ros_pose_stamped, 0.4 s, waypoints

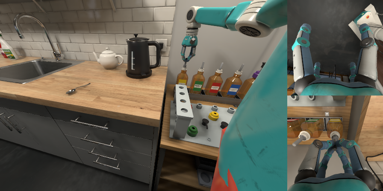R 385 -713 258, -1 1 -100, 96 -27 -1, 5, tips 0 -11 122, 10 0 122, 0 8 121, -9 0 122. L 507 315 290, 0 0 -100, 0 -100 0, 126, tips 0 73 123, 73 0 123, 0 -73 123, -73 0 123. Base. Head -47 33. Camera 137 -65 415, 57 -61 -54, -73 -68 0
right_pose: {position: {x: 0.3854, y: -0.7125, z: 0.2583}, orientation: {x: -0.798, y: -0.603, z: 0.003, w: 0.007}}
right_gripper: {position: 0.0055}
right_thumb: {thumb_x: 0.0000, thumb_y: -0.0107, thumb_z: 0.1219}
right_index: {index_x: 0.0098, index_y: 0.0000, index_z: 0.1218}
right_middle: {middle_x: 0.0000, middle_y: 0.0082, middle_z: 0.1214}
right_ring: {ring_x: -0.0088, ring_y: 0.0000, ring_z: 0.1216}
left_pose: {position: {x: 0.5070, y: 0.3152, z: 0.2904}, orientation: {x: 1.000, y: 0.000, z: -0.001, w: 0.000}}
left_gripper: {position: 0.1261}
left_thumb: {thumb_x: 0.0000, thumb_y: 0.0727, thumb_z: 0.1231}
left_index: {index_x: 0.0728, index_y: 0.0000, index_z: 0.1231}
left_middle: {middle_x: 0.0000, middle_y: -0.0728, middle_z: 0.1231}
left_ring: {ring_x: -0.0728, ring_y: 0.0000, ring_z: 0.1231}
base: {forward: 0.0000, left: 0.0000, turn_left: 0.000}
head: {pan: -0.821, tilt: 0.575}

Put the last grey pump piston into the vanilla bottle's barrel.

right_pose: {position: {x: 0.3858, y: -0.7133, z: 0.2429}, orientation: {x: -0.798, y: -0.603, z: 0.004, w: 0.012}}
right_gripper: {position: 0.0052}
right_thumb: {thumb_x: 0.0000, thumb_y: -0.0117, thumb_z: 0.1219}
right_index: {index_x: 0.0108, index_y: 0.0000, index_z: 0.1218}
right_middle: {middle_x: 0.0000, middle_y: 0.0093, middle_z: 0.1214}
right_ring: {ring_x: -0.0099, ring_y: 0.0000, ring_z: 0.1216}
left_pose: {position: {x: 0.5069, y: 0.3152, z: 0.2905}, orientation: {x: 1.000, y: 0.000, z: 0.000, w: 0.000}}
